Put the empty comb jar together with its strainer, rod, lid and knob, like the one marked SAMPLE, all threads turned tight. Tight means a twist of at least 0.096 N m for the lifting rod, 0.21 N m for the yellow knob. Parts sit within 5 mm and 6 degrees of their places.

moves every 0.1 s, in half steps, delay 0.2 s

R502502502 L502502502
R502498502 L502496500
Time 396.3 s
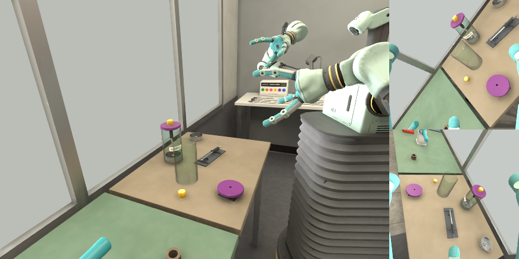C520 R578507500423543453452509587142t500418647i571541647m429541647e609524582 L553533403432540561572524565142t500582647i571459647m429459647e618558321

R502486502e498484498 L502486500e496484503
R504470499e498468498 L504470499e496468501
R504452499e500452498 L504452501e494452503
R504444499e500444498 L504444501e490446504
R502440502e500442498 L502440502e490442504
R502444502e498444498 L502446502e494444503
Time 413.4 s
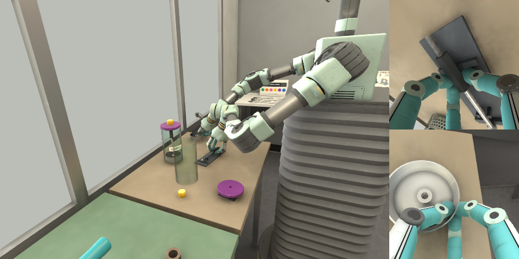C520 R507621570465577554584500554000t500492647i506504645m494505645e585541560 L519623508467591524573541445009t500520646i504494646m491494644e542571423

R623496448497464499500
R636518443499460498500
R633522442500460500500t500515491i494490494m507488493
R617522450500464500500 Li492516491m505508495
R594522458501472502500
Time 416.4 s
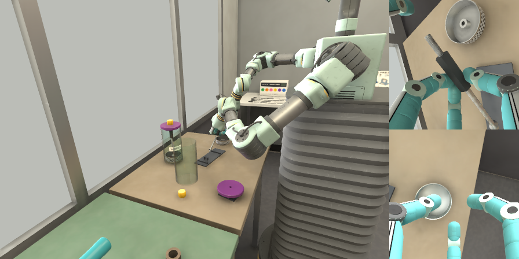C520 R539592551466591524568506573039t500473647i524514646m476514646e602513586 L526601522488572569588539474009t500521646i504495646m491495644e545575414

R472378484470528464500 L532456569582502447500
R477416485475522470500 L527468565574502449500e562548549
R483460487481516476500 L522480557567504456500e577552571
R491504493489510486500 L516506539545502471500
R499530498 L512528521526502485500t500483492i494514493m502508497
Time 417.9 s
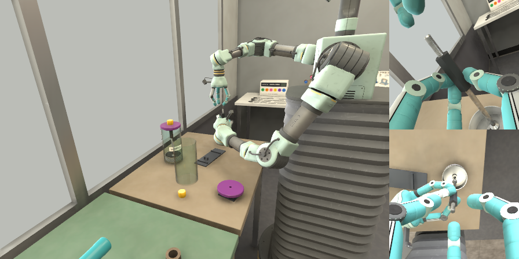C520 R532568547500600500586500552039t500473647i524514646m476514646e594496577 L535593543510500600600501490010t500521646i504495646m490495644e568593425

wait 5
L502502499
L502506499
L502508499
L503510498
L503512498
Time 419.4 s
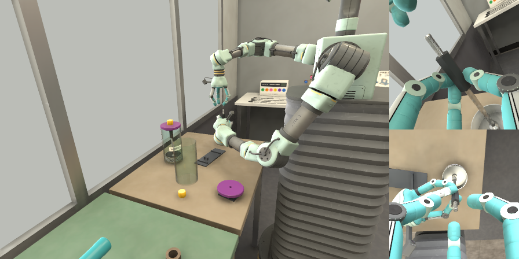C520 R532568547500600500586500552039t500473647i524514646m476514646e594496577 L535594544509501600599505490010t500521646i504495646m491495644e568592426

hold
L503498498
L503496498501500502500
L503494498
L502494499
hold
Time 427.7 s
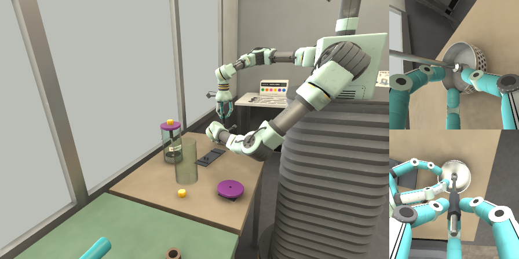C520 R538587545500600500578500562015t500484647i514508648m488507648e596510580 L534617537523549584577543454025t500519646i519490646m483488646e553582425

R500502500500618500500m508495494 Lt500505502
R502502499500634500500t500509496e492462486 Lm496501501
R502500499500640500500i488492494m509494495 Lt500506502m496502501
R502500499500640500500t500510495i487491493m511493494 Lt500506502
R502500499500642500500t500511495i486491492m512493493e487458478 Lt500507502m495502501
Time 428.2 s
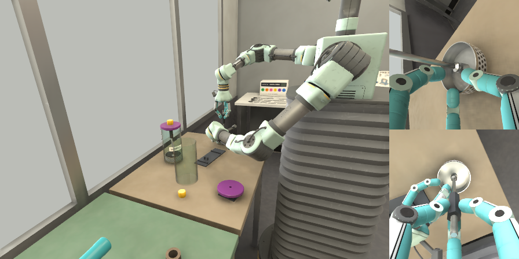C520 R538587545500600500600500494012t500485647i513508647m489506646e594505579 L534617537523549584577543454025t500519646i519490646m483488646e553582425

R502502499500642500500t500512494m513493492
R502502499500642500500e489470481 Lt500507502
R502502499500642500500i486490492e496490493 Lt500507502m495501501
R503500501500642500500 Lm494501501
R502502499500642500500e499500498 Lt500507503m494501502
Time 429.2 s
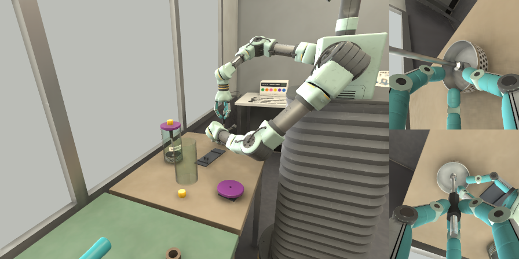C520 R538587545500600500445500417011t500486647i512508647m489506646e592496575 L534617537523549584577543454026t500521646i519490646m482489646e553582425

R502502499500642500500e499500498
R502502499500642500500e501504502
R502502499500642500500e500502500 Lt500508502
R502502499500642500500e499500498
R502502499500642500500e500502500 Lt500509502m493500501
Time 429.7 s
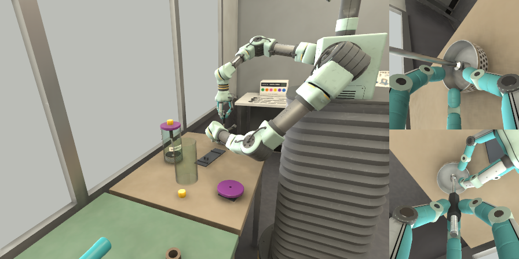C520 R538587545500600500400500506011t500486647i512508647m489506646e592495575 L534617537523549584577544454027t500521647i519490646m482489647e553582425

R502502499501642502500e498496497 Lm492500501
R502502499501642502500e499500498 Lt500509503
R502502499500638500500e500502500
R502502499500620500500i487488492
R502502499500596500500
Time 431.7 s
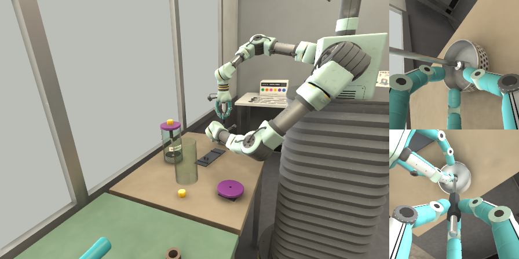C520 R538587545500600500508500600011t500486647i512507647m489506646e592494573 L533617537522549584577544454028t500522647i519490646m481489647e553582425

R500504500500464500500t500499500i499500500m500499500
R502502499500430500500t500498500i501501500m499501500 Lm493500501
R500502500500396500500t500497500i503501500m498502500
R502502499500374500500t500496500i504501500m498502500
R500502500500364500500t500498500 Lt500508502
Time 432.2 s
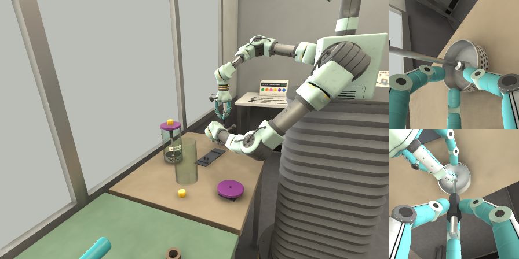C520 R538587545500600500483500599015t500484647i513509647m487507647e592495574 L533617537523549584577543454028t500522647i519490646m481489647e553582426

R500502500500362500500t500499500m500501499
R500502500500362500500
R502502499500362500500m501501499
R502502499500362500500
R502502499500362500500m499501500
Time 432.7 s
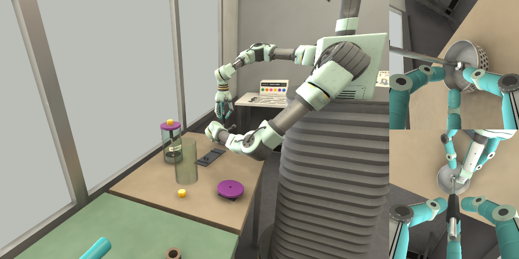C520 R537587545500600500408500539020t500481647i517509647m485509646e594504578 L534617537523549584577543453028t500522646i519490646m481489646e553582426

R500502500500362500500
R502502499500362500500 Lt500507502
R502502499500360500500
R502500499500360500500
R500502500500362500500
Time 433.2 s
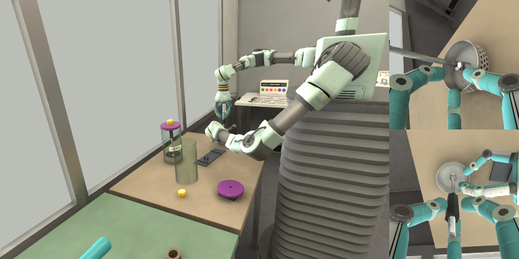C520 R537587545500600500418500442021t500481647i517510647m484510646e596512581 L534617537523549584577543453028t500522646i519490646m481489646e553582426

R502502499500362500500
R499502498501362502500
R502500499501362502500
R502502499500362500500
R502502499500362500500
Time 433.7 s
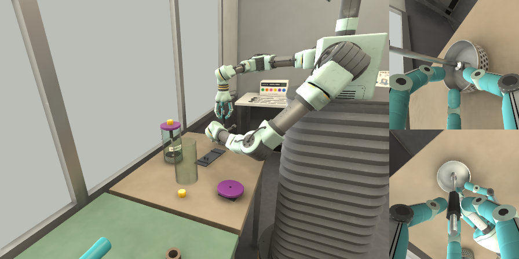C520 R537587545500600500507500400021t500481647i517510647m484510646e597519581 L534617537523549584577543453028t500522646i519490646m481489646e553582426

R502502499500360500500
R501502497500360500500
R500502500501360502500
R502502499501362502500
R500502500501362502500
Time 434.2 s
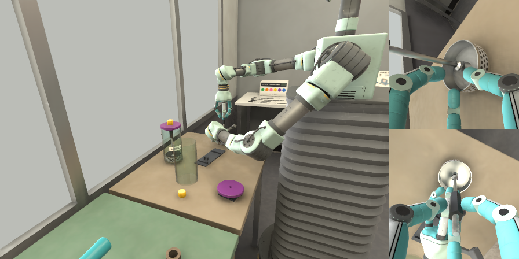C520 R537587545500600500589500455021t500481647i517510647m484510646e598526581 L534617537523549584577543453028t500522646i519490646m481489646e553582426

R502502499502372499500t500505500i495497500m503498501 Lt500506502
R502502499502392499500
R502500499500424500500t500505500i497498499m504497500
R502502499500458500500t500505500i500500499m501499500
R502502499500498500500t500505500
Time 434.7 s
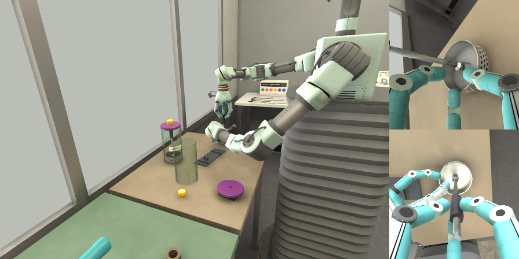C520 R537587545500600500590500544016t500486647i514508648m486508647e598533580 L534617537523549584577543453028t500522646i519490646m481489646e553582426

R500502500500536500500t500505500
R500502500500574500500t500502498i494496497m506497497
R500502500500606500500t500505496i488493494m511494494 Lm493501502
R503502501500628500500t500509494i483491491m515491491
R502500499500640500500t500506496i487495494m510495495
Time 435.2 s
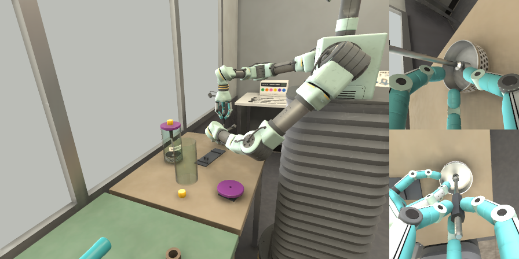C520 R537587545500600500595500531012t500489647i515508647m487507647e598533580 L534617537523549584577543453028t500522646i519490646m481489646e553582426

R502500499500644500500t500507497i486495494m511495495
R502500499500644500500t500508496i485495493m512495494
R502500499500644500500t500510495i483494492m513494493
R502502499500644500500
R502502499500644500500
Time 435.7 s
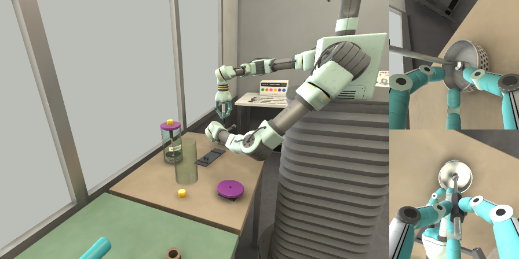C520 R537587545500600500576500435010t500490646i515507647m488506646e597525581 L534617537523549584577543453028t500522646i519490646m481489647e553582426

R502502499500644500500i484494492m514495493
R502502499500644500500
R501502497500644500500
R501502497500644500500 Lt500506502
R500502500501644502500 Lt500506503
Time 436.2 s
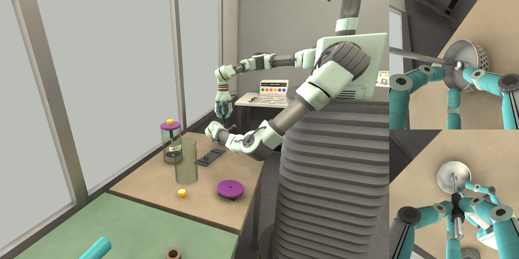C520 R537587545500600500480500402010t500490646i514507647m488506646e596518581 L534617537523549584577543453028t500522646i519490646m481489647e553582426

R500502500501644502500
R500502500498644501500 Lt500506503m493502502
R502502499498644501500 Lm493502502
R500504500498644501500
R500502500500642500500 L505516497
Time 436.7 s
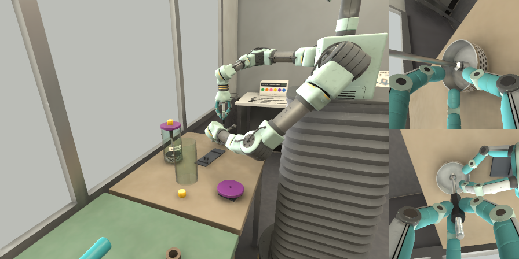C520 R537587545500600500405500470010t500490646i514507647m488506646e595510580 L534617537523549584577543453027t500521647i519490646m481489647e553582426

R500502500500642500500
R500502500500644500500t500508496i483495492
R500502500500644500500 Lt500507501m494502501
R500502500500644500500
R500502500500644500500 Lm494503501
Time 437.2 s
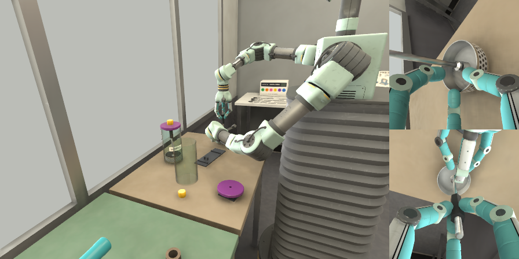C520 R537588545500600500427500568010t500490646i514507647m488506646e593502577 L534617537523549584577543453027t500521647i519490646m480489647e553582425

R500502500501632502500 Lt500507502
R501502502501612502500 Lt500507502
R501502502501580502500 Lm494503501
R501500502500544500500
Rt501508496i483494491m515496493
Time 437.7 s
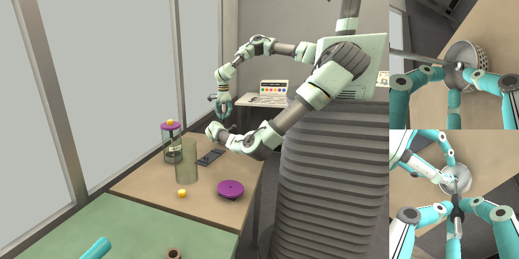C520 R537588545500600500514500599010t500490646i514508647m488506646e591494573 L534617537523549584577543454028t500522646i519490646m481489647e553582426

hold
hold
R500500500500474500500t500506497i487495494m512497495
R500500500500444500500t500502499i496498498m504499498
R500502500500404500500t500499500i501500500m499500500 Lm494503500
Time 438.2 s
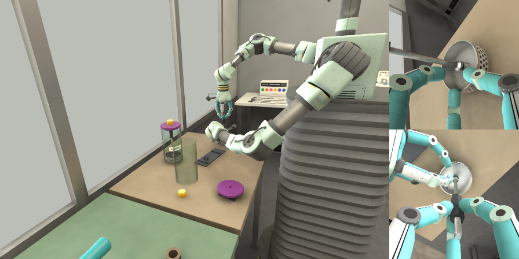C520 R537588545500600500527500596010t500490646i514508647m487506646e591492572 L534617537523549584577543454028t500522646i519490646m481489647e553582426

R500502500500378500500t500498500i502501500m499502500
R501502502500362500500t500497500i504501500m499503500
R500502500500358500500t500496500i504502500m499503500 Lm495503501
R502502499500358500500i501500500m499502499
R502502499500356500500
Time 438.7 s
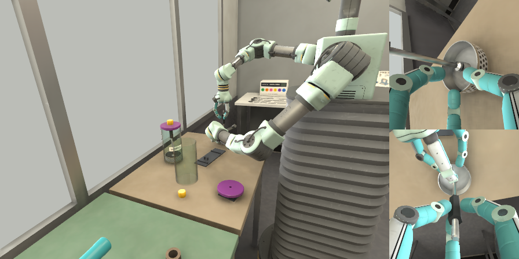C520 R537588545500600500453500588017t500487646i516509647m483507647e592498576 L534617537523549584577543454028t500522646i519490646m480489646e553582426

R502502499500356500500m500501499
R503502501500356500500m501500500 Lm495504501
R502502499500356500500 Lm495504502
R500502500500358500500 Lt500506503
R500502500500358500500
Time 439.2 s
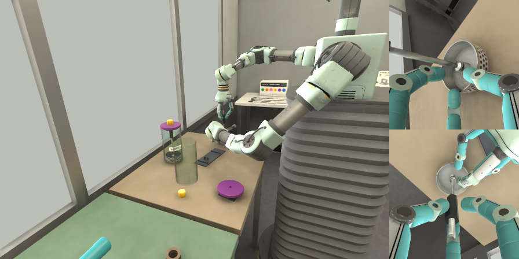C520 R537588545500600500400500502020t500484646i516509647m483508646e595507579 L534617537523549584577543454028t500522646i519490646m481489646e553582426

R500502500500358500500t500502499
R501502502500356500500 Lt500506502
R500502500500356500500
R500502500500356500500t500502499 Lt500506501
R502502499500356500500t500502499
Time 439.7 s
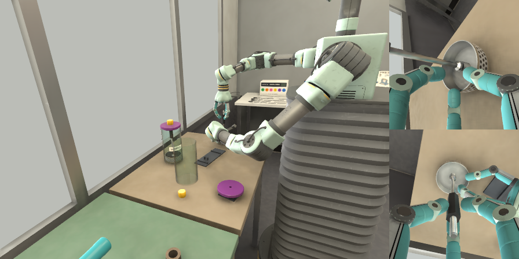C520 R537588545500600500449500414020t500484646i516509647m483508647e596516581 L534617537523549584577543454028t500522647i519490646m481489647e553582425

R502502499501356502500 Lm495503500
R502502499501356502500
R501502497500356500500
R501502497500356500500 Lt500505502
R501502497500358500500
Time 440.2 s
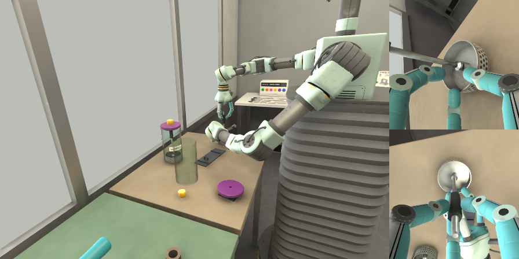C520 R537588545500600500550500413019t500485645i516509647m483508647e597523582 L534617537523549584577543453028t500522646i519490646m481489646e553582426

R502502499501358502500
R502502499501356502500
R502502499500360500500t500502501m504499500 Lm495504501
R502502499502378499500m505499500
R502502499500402500500t500503501m505498500
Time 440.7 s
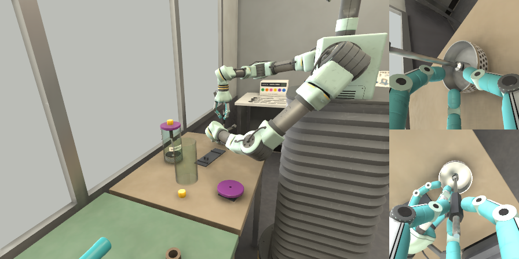C520 R537588545500600500600500501018t500485645i517509647m483508647e598530581 L534617537523549584577543453028t500522646i519490646m481489646e553582426

R502502499500440500500t500504501m505498500
R502502499500474500500t500501500i499499500m501500500
R502502499500518500500t500503498i494497498m506498497
R501502502500554500500t500506496i489494495m510495494
R500502500500592500500t500509495i487493493m513494493
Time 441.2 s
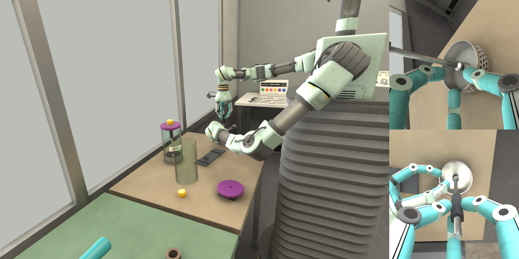C520 R537588545500600500585500553014t500488647i517509647m487507647e598534580 L534617537523549584577543453028t500522647i519490646m481489647e553582426

R500500500500618500500t500506497i490495495m509495495
R502500499500636500500t500506497i490496495
R502500499500642500500i490497495 Lt500504501
R502500499500644500500t500507496i488497494m509494494
R502502499500644500500t500508496i487496494m511493494
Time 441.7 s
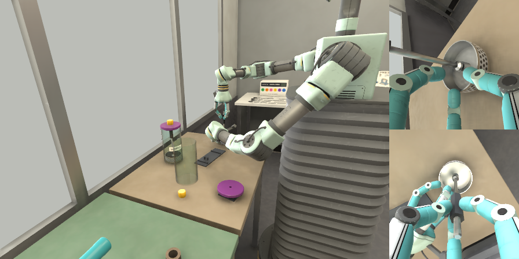C520 R537588545500600500598500481012t500488646i516507646m489507646e598530581 L534617537523549584577543453028t500522647i519490646m481489647e553582426

R502500499500644500500t500509495i485495493m512492493
R502502499500644500500 Lt500504502
R502502499500644500500i485496493
R502502499500644500500
R502502499500644500500
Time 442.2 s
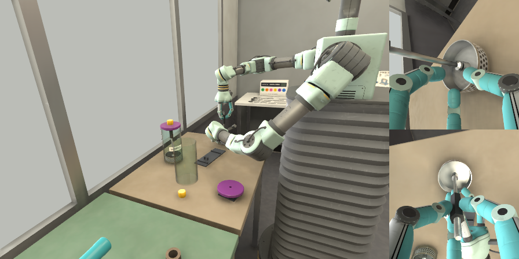C520 R537588545500600500531500405011t500489646i516507646m489506646e597522581 L534617537523549584577543453028t500522646i519490646m481489646e553582425

R502502499500644500500
R502502499500644500500
R502502499500644500500
R501502497498644501500
R499502498498644501500 Lm495504501
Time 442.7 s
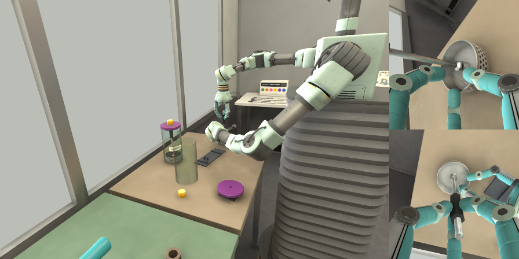C520 R537588545500600500432500426011t500489646i515508646m489506646e596515581 L534617537523549584577543453027t500522646i519490646m481489647e553582425

R499502498498644501500
R500502500500644500500
R500502500500644500500
R500502500500644500500
R500502500500644500500
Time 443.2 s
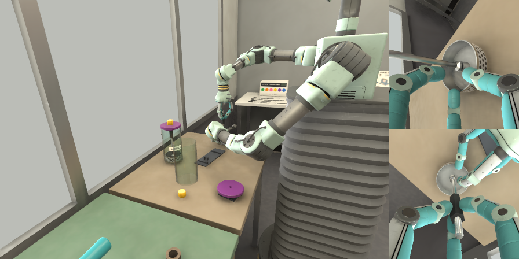C520 R537588545500600500403500523011t500489646i515508646m489506646e595507579 L534617537523549584577543453028t500521646i519490646m481489647e553582425

R500502500500644500500
R501502502500644500500 Lt500506502
R500502500500640500500i485497494m512492493
R500502500501622502500
R500502500501598502500
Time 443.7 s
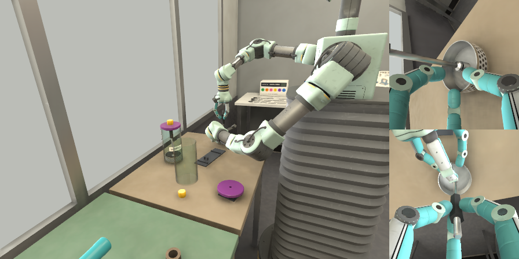C520 R537588545500600500473500596011t500489646i515508646m489506646e592499576 L534617537523549584577543454028t500521646i519490646m481489647e553582426

R500500500501560502500 Lm496504501
hold
R500500500i489494493m515495492
hold
Ri489492494m516496492 Lm495504500
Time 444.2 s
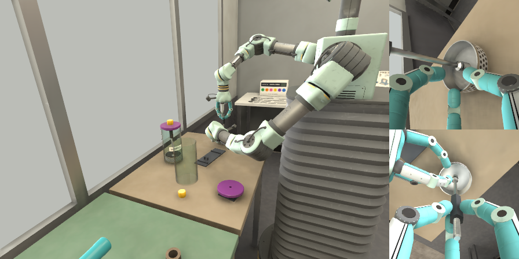C520 R537588545500600500528500596011t500489646i513510646m487504646e591493572 L534617537523549584577543454027t500522647i519490646m481489647e553582426

R501500502500496500500t500507497i492494496m512497495
R501500502500474500500t500502499i497498499m504499498
R500500500500446500500t500499500i500501500m499500500
R500500500500408500500t500498500i502501500m498501500
R502502499500380500500t500497500i503502500m498502500
R503502501500364500500
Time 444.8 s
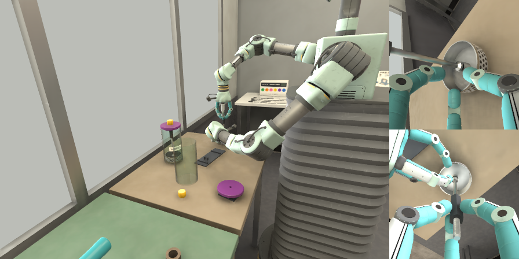C520 R537588545500600500515500599013t500488646i513510646m485504647e591494573 L534617537523549584577543454027t500522647i519490646m481489646e553582426

R502502499500358500500i499500500
R502502499500358500500m501502499 Lm495503501
R502504499500356500500
R500502500500356500500 Lt500506501
R500502500500356500500m501500500
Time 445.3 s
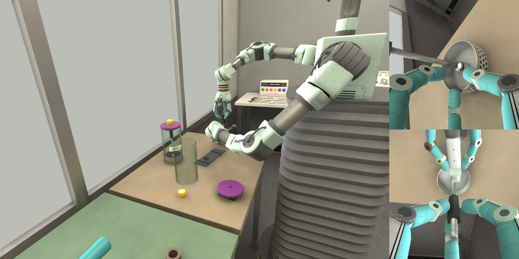C520 R537588545500600500428500570018t500485646i515511646m482505647e594503578 L534617537523549584577543453027t500522647i519490646m481489646e553582426

R500502500500356500500t500500499
R503502501500356500500
R502502499502356499500 Lt500505502
R500502500503356501500
R500502500500356500500t500502499 Lm495503502
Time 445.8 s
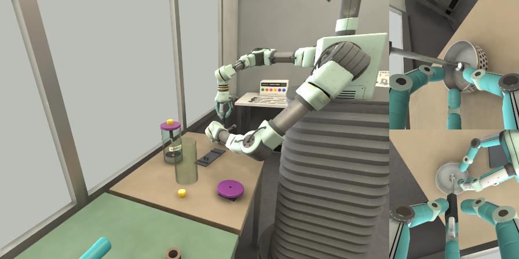C520 R537588545500600500404500471019t500483646i514511646m483506646e596511580 L534617537523549584577543454028t500522646i519490646m481489646e553582426

R500502500500356500500
R502502499500356500500
R502502499500356500500t500502500
R502502499500356500500
R502502499500356500500 Lm494502501
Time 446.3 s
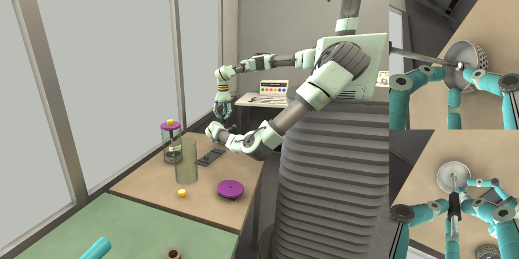C520 R537588545500600500478500402018t500484645i514511646m483506646e597519581 L534617537523549584577543454027t500522646i519490646m482489647e553582425

R502502499500356500500
R502502499500356500500
R501502497501358502500
R501502497501358502500
R501502497501356502500
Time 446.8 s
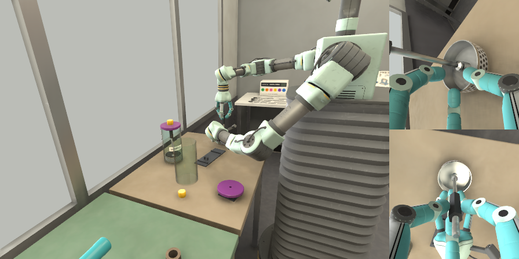C520 R537588545500600500575500434018t500485646i514511646m483506646e598526581 L534617537523549584577543453027t500522646i519490646m482489647e553582425

R502502499500360500500t500502501i502498500m505501500 Lt500504502
R502502499500376500500t500503501m506500500
R500500500500402500500t500503501 Lm493502500
R502502499500440500500t500501500m501500500
R501502502502476499500t500503498i495496498m506498497 Lt500505502
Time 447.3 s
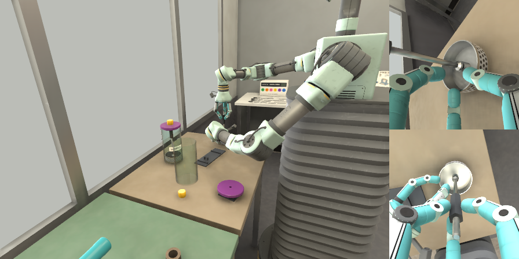C520 R537588545500600500595500530015t500486647i515510646m486507647e598533580 L534617537523549584577543453027t500522646i519490646m481489647e553582425

R501502502500518500500t500506496i490494495m511496494
R501502502500552500500t500504498i494496498m507498497
R501502502500592500500t500504498i494497497m508498496 Lm494503502
R503500501500618500500t500505498i492497497m509497496
R502502499500636500500i491497496m510496495 Lt500506502
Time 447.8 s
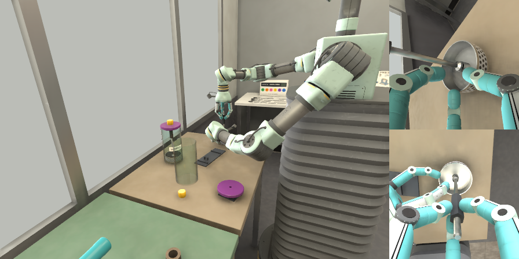C520 R537588545500600500590500543012t500489646i515508646m487505646e598534580 L534617537523549584577543453027t500521646i519490646m481489646e553582426

R502500499500642500500t500506497i491496496
R502502499500644500500t500507496i489495494m511495494
R502502499500644500500t500508496i487495494m512494494 Lm494502502
R502502499500644500500t500508496i487495493m512494493
R502502499500644500500
